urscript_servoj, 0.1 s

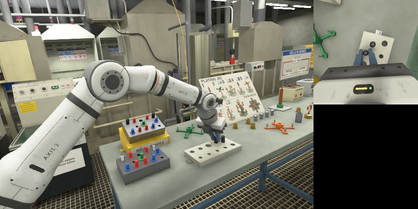R joints 11 42 73 7 38 163, 798 -148 46, 46 2 -89, 2 -100 -1, 17. Torso joints 385. Base. Camera 139 -493 415, 66 71 -26, 71 -70 -9
servoj([0.1903, 0.7348, 1.2740, 0.1288, 0.6659, 2.8444])
rq_move(217)
set_torso([0.385])
set_base([0.000, 0.000, 0.0000])

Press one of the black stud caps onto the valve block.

servoj([0.1903, 0.7345, 1.2746, 0.1292, 0.6649, 2.8446])
rq_move(255)
